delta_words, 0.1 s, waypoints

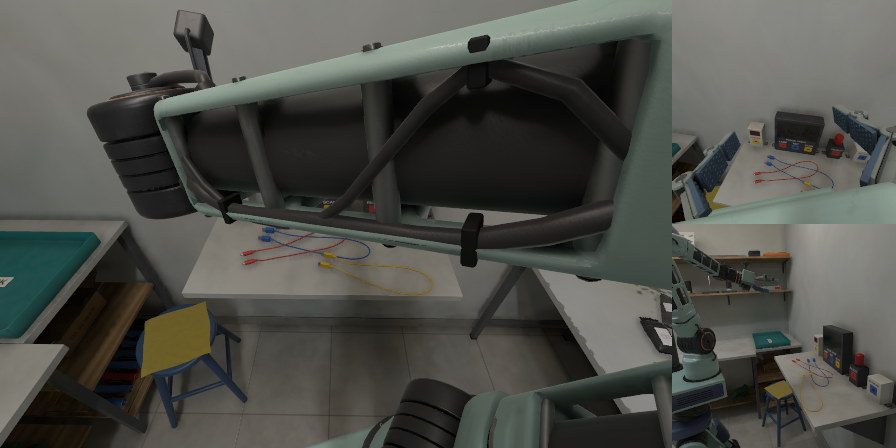R -136 171 431, -12 29 95, 93 -29 21, 138. Base. Camera 681, 0 67 74, 100 0 0

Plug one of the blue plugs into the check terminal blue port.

R right 0 tipaway 0 B510514485
